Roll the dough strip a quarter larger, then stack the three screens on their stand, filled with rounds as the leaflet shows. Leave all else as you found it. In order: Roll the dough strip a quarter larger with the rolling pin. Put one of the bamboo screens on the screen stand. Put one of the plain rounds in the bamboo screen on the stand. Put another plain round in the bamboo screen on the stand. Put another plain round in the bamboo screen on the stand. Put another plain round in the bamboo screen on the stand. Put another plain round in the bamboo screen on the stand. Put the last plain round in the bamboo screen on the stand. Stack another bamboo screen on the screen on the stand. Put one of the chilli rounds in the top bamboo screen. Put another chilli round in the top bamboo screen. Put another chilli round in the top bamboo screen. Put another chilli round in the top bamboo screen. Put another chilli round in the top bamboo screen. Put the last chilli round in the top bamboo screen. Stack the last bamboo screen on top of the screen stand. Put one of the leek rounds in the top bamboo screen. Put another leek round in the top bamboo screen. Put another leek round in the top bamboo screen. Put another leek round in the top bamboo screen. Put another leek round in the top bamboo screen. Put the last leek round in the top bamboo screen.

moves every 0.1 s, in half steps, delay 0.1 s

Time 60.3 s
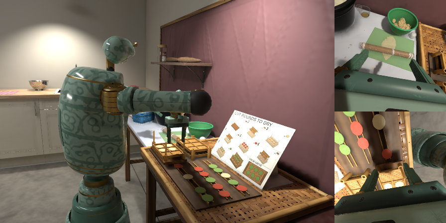C512 R514599514500600500407500464066e524535440 L484593650570564530539500408110e380530651

R541558413499500502500
R538564418
R536566424e468518441
R527570444
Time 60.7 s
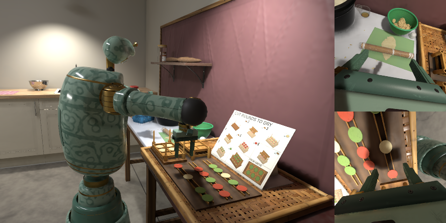C512 R523611496499600500407499464066e516540424 L484593650570564530539500408110e380530651

R514566469
R504542489
R500516496
hold
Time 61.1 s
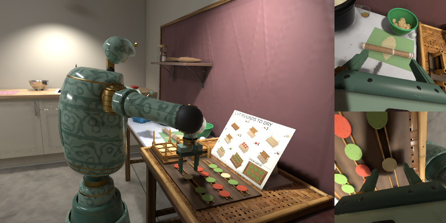C512 R526623490500600499407499464066e515543423 L484593650570564530539500408110e380530651

hold
R500514500
R500530500
R500534500
